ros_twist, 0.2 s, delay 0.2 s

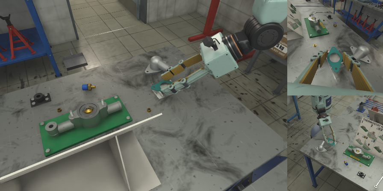R 579 -569 41, 63 -39 -67, -53 -85 0, 69. Camera 923 -140 538, -33 -60 -73, -88 47 2

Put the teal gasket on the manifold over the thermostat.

twist: {linear: {x: 0.088, y: 0.007, z: 0.118}, angular: {x: -0.04, y: 0.02, z: 0.13}}
gripper: {position: 0.066}
